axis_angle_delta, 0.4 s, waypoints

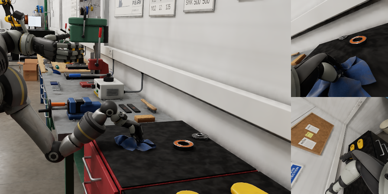R 625 59 466, 51 85 14, 84 -45 -31, 81, tips 13 -10 103, 18 89 104, 3 90 105, -11 90 102, -24 88 86. L 650 484 17, 36 -3 -93, -33 -94 -9, 0, tips 14 -43 101, 19 -51 107, 1 -44 104, -10 -38 101, -23 -42 92. Camera 1230 -725 525, -41 89 -22, 90 43 4

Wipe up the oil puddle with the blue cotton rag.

right position: 0.0 0.0 0.0
left position: -1.9 -3.2 -0.2; rotation: -0.61 0.78 0.11 0.2; thumb: 0.5 -2.9 -2.2; index: -0.3 2.8 -1.4; middle: 0.3 1.0 -0.5; ring: 0.0 -0.2 0.1
